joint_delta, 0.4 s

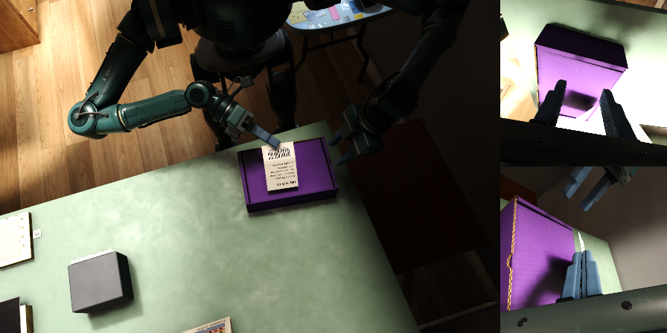R joints 59 50 -66 139 -157 50 163, 438 -30 463, 70 65 -30, 43 -5 90, 0. L joints 99 40 -89 90 -67 78 -44, 498 108 447, -2 -42 -91, 100 -6 1, 44. Torso joints 440. Base. Camera 817 -151 1259, -39 6 -92, 27 96 -6

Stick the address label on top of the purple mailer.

R474496510497494497494499 B500500500
